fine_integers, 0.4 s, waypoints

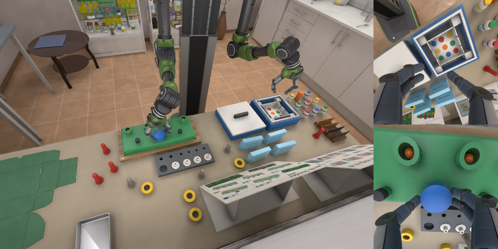R 551 -272 89, -1 0 -100, -35 94 1, 56, tips 0 -37 145, 12 36 147, -12 36 147. L 396 390 217, 0 0 -100, 37 93 0, 44, tips 0 31 145, 12 -30 147, -12 -30 147. Base. Camera 1077 -208 814, -62 9 -78, 9 99 4
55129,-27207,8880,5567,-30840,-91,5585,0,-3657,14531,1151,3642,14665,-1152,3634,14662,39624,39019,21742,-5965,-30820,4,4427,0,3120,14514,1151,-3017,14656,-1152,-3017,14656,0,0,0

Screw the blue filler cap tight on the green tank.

55198,-27298,8850,6767,-30701,37,3617,0,-2099,14190,1151,2323,14483,-1151,2436,14474,39664,39010,21732,-5965,-30814,0,4449,0,3146,14519,1152,-3051,14662,-1151,-3051,14662,-12,11,2
